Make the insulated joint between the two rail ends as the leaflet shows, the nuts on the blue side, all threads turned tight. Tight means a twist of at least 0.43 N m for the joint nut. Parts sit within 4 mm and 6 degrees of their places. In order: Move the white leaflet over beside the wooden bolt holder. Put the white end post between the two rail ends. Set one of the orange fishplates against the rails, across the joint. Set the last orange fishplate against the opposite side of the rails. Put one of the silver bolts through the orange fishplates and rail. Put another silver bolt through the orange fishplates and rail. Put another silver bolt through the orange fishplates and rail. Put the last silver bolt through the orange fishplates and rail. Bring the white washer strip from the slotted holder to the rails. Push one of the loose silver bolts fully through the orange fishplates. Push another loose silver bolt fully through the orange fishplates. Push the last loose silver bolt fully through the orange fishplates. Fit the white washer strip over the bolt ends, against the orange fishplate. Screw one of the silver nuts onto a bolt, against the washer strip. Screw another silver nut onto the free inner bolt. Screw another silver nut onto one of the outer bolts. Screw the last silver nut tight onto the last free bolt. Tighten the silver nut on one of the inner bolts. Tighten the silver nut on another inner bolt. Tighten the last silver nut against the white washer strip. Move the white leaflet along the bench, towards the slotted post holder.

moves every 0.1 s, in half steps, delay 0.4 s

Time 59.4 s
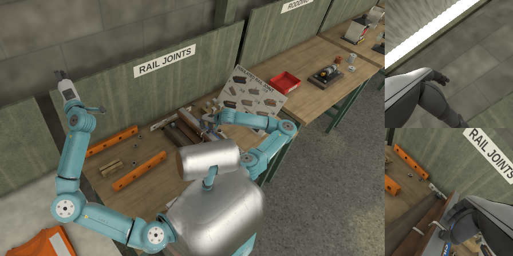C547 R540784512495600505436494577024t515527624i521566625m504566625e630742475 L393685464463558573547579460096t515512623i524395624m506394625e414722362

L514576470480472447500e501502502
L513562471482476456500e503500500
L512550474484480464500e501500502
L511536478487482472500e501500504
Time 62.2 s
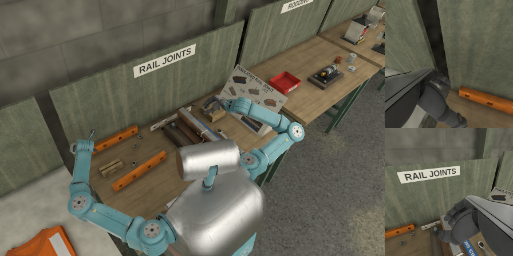C547 R535741507429571500500500600024t515527624i521566625m504566625e635738470 L386795474523585548597481486083t515502625i524404625m506404625e416752375

R498506501 L500506500e503518503
R497522503e500510500 L500522503499500498500e505558506
R497540503499500498500e502520496 L500542503e506594511
R498550504e505522491 L498554501e508610509
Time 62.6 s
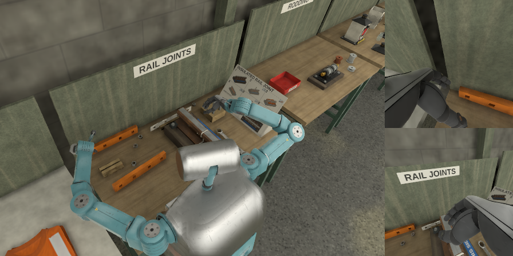C547 R535741507429570500500500600024t515527624i521566625m504566625e635738470 L385798475522585548597483486083t515503625i524404625m506404625e418754377

R500544500e509514482 L497546500e510606510
R503536497e509506477 L500534497e511594514
R502520496501500502500e508492475 Le518572516
R502504499e506484482 L500502500e519540513
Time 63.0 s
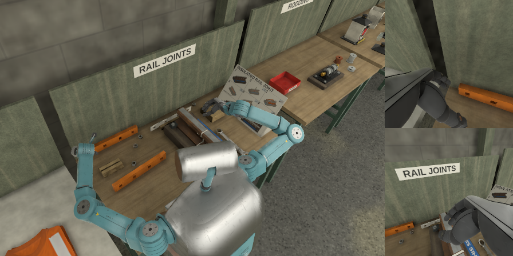C547 R535747507430571499500501600024t515527624i521566625m504566625e635740469 L385804475523585547597482486083t515503625i524404625m506404625e419765378

L502496499501500502500
R502500499
hold
hold
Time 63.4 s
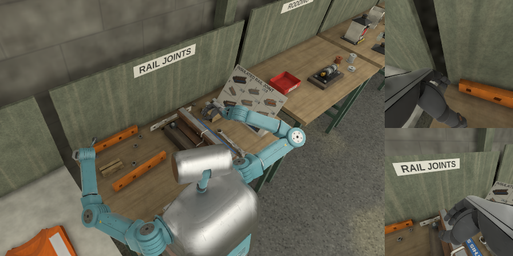C547 R535754507429571500500500600024t515527624i521566625m504566625e637742465 L385810475523585547597482486083t515503625i524404625m506404625e421785381

L496518508
L490532516
L488542520
L488538520502498499500
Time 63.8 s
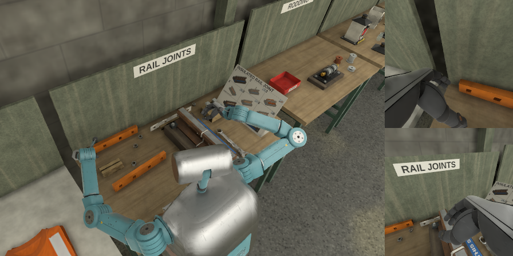C547 R535753507429571500500500600024t515527624i521566625m504566625e637740464 L385810475522585548597482486083t515503625i524404625m506404625e422786382

L490538519
L492532519
L501522517500500500500
L508508516
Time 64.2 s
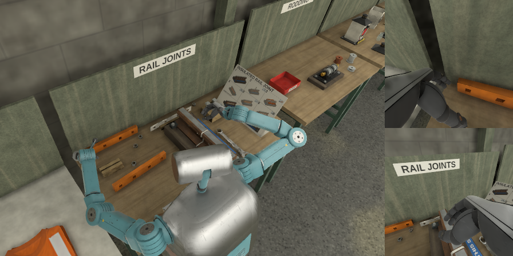C547 R535753507429571500500500600024t515527624i521566625m504566625e637740464 L383816478522585548597482486083t515503625i524404625m506404625e424787384

L511502514
L515500511
L519500505
L524500498
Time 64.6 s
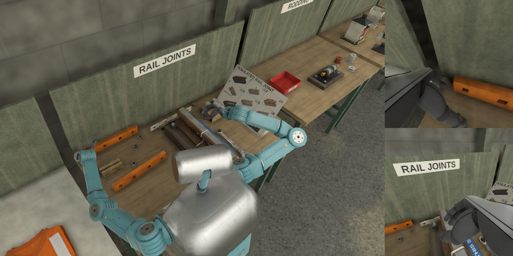C547 R535753507429571500500500600024t515527624i521566625m504566625e637740464 L382822482523585548597481487083t515503625i524404625m506404625e427786389

L527500496
L530500496i500504501
L530500496i500505501
L529502497
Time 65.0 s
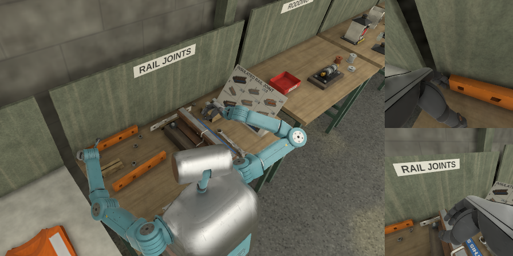C547 R535753507429571500500500600024t515527624i521566625m504566625e637740464 L385822483522585548597482487085t515503625i524402625m506404625e428787390

L527500496i500506501
L527500496
L527500496i501506501
L529500497
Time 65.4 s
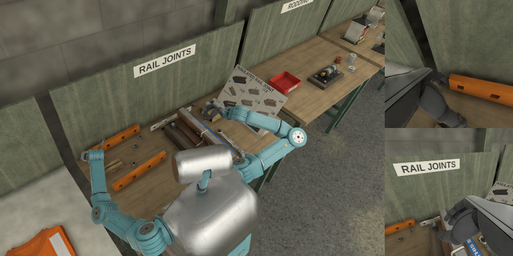C547 R535753507429571500500500600024t515527624i521566625m504566625e637740464 L391822482522585548597482487085t515503625i524401625m506404625e428790387

L529500497i501505501
L527500496
L527500496i500505500
L527500496i500504500
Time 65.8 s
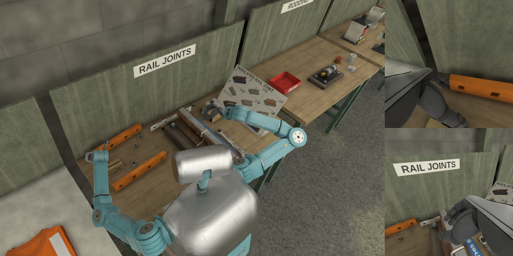C547 R535753507429571500500500600024t515527624i521566625m504566625e637740464 L397822481522585548597482487084t515503625i524403625m506404625e429793385

L529500497
L529500497
L527500496i500502500e499504493
L523500497
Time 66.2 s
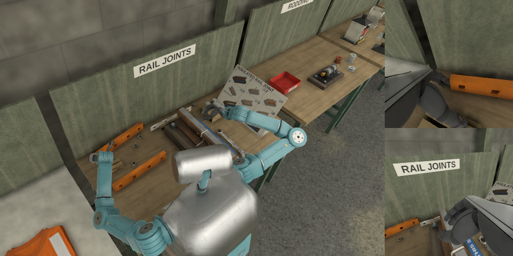C547 R535753507429571500500500600024t515527624i521566625m504566625e637740464 L403822480522585548597482487083t515503625i524405625m506404625e430796384

L514500499
Li501501501
hold
hold
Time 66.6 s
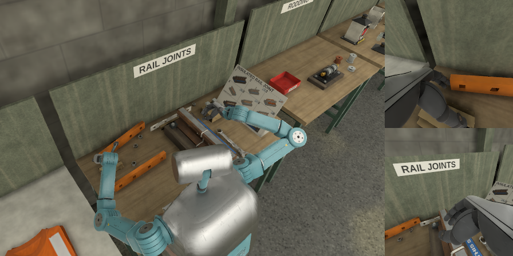C547 R535753507429571500500500600024t515527624i521566625m504566625e637740464 L408822479522585548597482487083t515503625i524406625m506404625e430798383

hold
hold
L500500500i500499500
hold
Rt500496501i500506502m500503501
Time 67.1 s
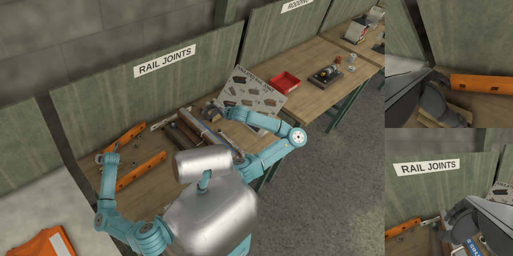C547 R535753507429571500500500600024t515527624i521566625m504566625e637740464 L410822479522585548597482487083t515503625i524406626m506404625e430798382

Rt500484502i501517503m500513502
Rt500471501i502531501m501527502
Rt500467498i502532498m502534500
Rt500474497m502528498
Ri501511497
hold
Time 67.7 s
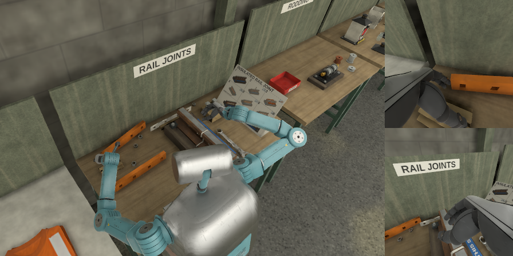C547 R535753507429571500500500600033t515523625i521573627m504570626e637740464 L410822479523585548597482487083t515503625i524405626m506404625e430798382

hold
R480492501506496495500t500506501i500497501m500498500 L495488494
R459486500511494491500t500512502i500490501m500492500 L489478486
R450484502511492491500t500517501i500488501m500488500e406604619 L486472483
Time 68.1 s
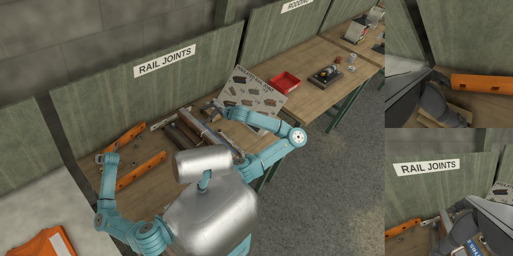C547 R535753507429571500500500600096t515489623i523603625m506604626e637740464 L410822479523585548597482487083t515503625i524405626m506404625e430798382

R443482503512490490500t500514501i500489500m500489500e369608618 L490462488
R428478500517488486500t500511500i500490500m500488500e351572602 L494446492
R413478499520486484500t500511500i500489500m500488500 L491438489503500500500
R399482497525482480500t500513500i500489500m500488500 L479430468507500502500
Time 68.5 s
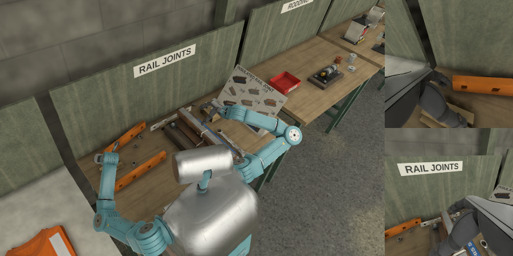C547 R531752507432573501497496600094t515493624i523601626m506603626e632746473 L409820477523585548597482487083t515503625i524405626m506404625e429798381

R387488497527480476500i500490500m501488500 L464424444511500504500
R380498495527478476500t500503500i500495500m501494500 L455426426515500506500
R380510495528478477500t500502500i500495500m500495500 L454432416518500506500
R382522498526478478500t500502499m500498499 L458436408518500506500e469496412
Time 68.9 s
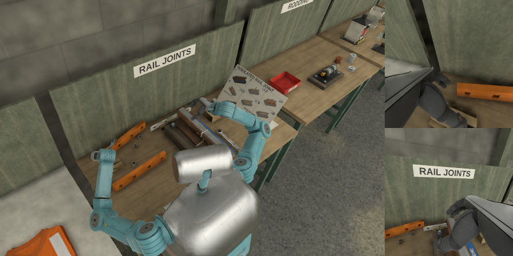C547 R517748508439579503488486598063t515509625i523587626m506588626e604762494 L407809475522584549597482487083t515503625i524405626m506404625e427794381

R386530500526478478500t501513497i500493498m500493498 L461440402515500506500e472492406
R388540502525478480500t500502499i500497499m500498499 L466444399512500505500
R389546500525480480500t501510498i500493499m500494499 L473444398511500507500
R395556501523480481500t500494501i500502501m500501501 L483440397511502507500
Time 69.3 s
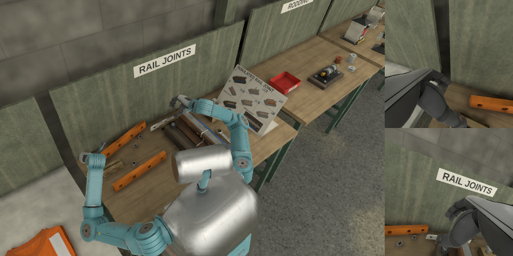C547 R493748508453588511469472591045t515518625i523578626m507578626e576759500 L398793461519579558598487485083t515503625i524405626m506404625e420793369

R398562501522480482500e438506481 L491434401509502505500
R403570505520482484500m500503501 L501424416507502505500
R409574505520482484500 L511416434504502505500
R413582507519482485500 L515422459501502504500
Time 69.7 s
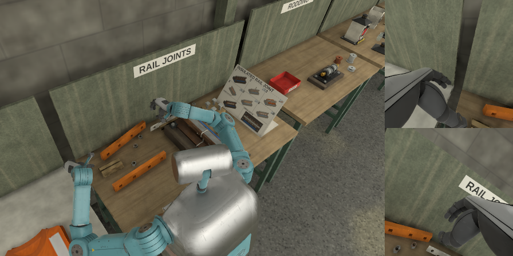C547 R469755508466592521450463579033t515524623i523572625m507573624e558758499 L390781440515574566599493485083t515503625i524405626m506404625e415791349

R417588509517484486500 L515438480
R425596510515484487500 L509466495
R433600513514486489500e456530469 L503488500
R445604514511488491500e463532468
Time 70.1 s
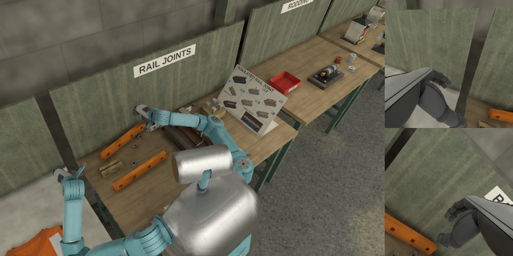C547 R449769509476592532435460565039t515520624i523574625m507574625e544760494 L390765422513571570599499483083t515503625i524405626m506404625e414785335

R454602517508492494500e471534467
R471588516503494497500
R486568514
R498540510 L500500500
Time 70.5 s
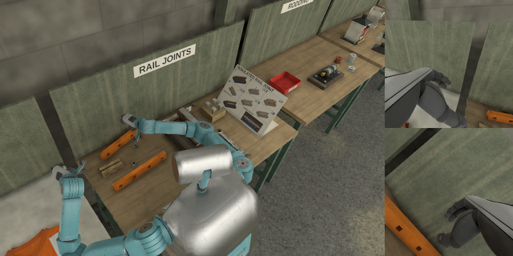C547 R433788512482590541424461552040t515519624i523574625m507575625e532766487 L392756420512571569598500483083t515503625i524405626m506404625e411780336

R500516503
hold
hold
R497522505
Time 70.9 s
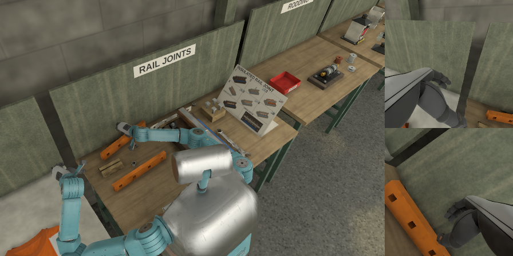C547 R426805515483588544420462547040t515519624i523574625m507575625e527772482 L392756420513571569598500483083t515503625i524405626m506404625e411780336

R496542511
R495550512
R496544511
R496534508
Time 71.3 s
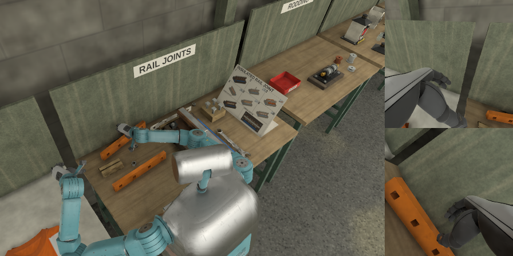C547 R426807515483589543421462547040t515519624i523574625m507575625e527773481 L392756420513571569598500483083t515503625i524405626m506404625e411780336

R498530507
R498526507
R498522504
R498514501
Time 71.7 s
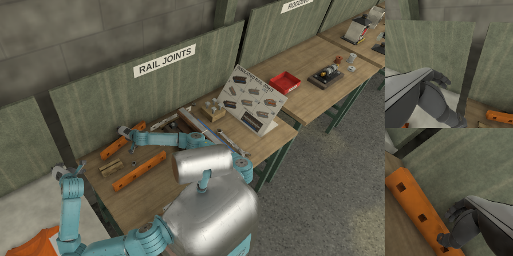C547 R425816518483589543421462547040t515519624i523574625m507575625e525777478 L392756420513571569598500483083t515503625i524405626m506404625e411780336

hold
hold
hold
Rt500505500i500495500m500495500
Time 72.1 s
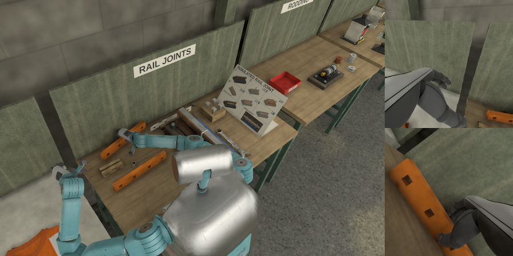C547 R424822519483589543421462547040t515519624i523574625m507575625e524779476 L392756420513571569598500483083t515503625i524405626m506404625e411780336

hold
Ri500495500m500495500
Rt500503500i500495500m500495500
Rt500503500i500495500m500495500
Ri500495500m500495500
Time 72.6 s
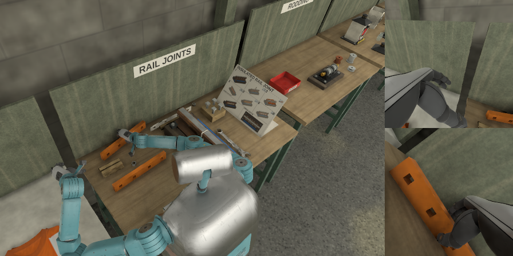C547 R424823519483589543421462547036t515521624i523572626m507572625e524779476 L392756420513571569598500483083t515503625i524405626m506404625e411780336

Rt500503500i500494500m500495500
Rt500503500i500499500m500499500
R500500500t500503501m500501500
Rt500504499i500495499m500496499
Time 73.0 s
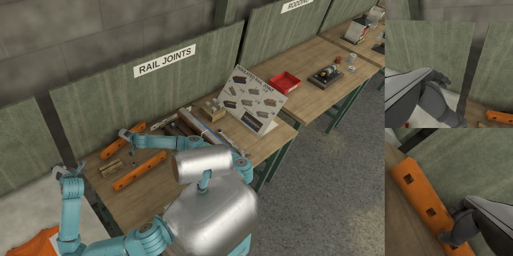C547 R424823519483589543421462547026t516526624i523566626m507566625e524779476 L392756420513571569598500483083t515503625i524405626m506404625e411780336

Rt501517495i499488497m499489496
Rt503529488i498481494m499483493
Rt503533485i497481492m499483492
Rt503534485i496480492m499483492
hold
Ri497481493
